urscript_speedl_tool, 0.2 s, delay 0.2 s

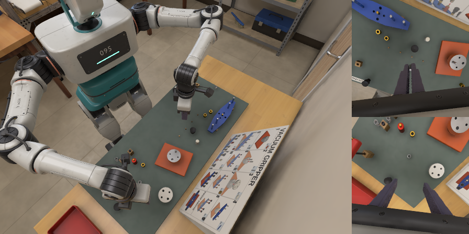R -152 752 113, -1 100 1, 100 1 -9, 74. L 28 742 454, 0 100 1, -14 1 -99, 7. Base. Camera 863, -1 86 52, 100 2 0

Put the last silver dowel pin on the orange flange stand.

speedl(in_tool([0.000, 0.000, 0.000, 0.00, 0.00, 0.00]), a=5) # right
rq_move(107) # right
speedl(in_tool([-0.036, 0.246, -0.023, 0.00, 0.00, 0.00]), a=5) # left
rq_move(255) # left
set_base([0.000, 0.000, 0.00])
